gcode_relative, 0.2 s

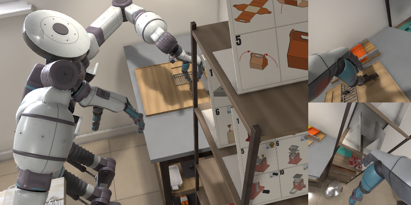R 383 -341 1305, 0 0 -100, 100 0 0, 119, tips 21 -14 152, 30 130 154, 6 130 155. L 632 299 980, 1 0 -100, -97 -24 -1, 19, tips 21 -38 154, 34 -78 155, 9 -78 155. Base. Camera 613 -1042 2038, -11 73 -67, 99 5 -10

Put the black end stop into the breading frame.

T2 G91 G1 X-0.4 Y0.2 Z-3.1 A0.0 B0.0 C0.0 S19.5
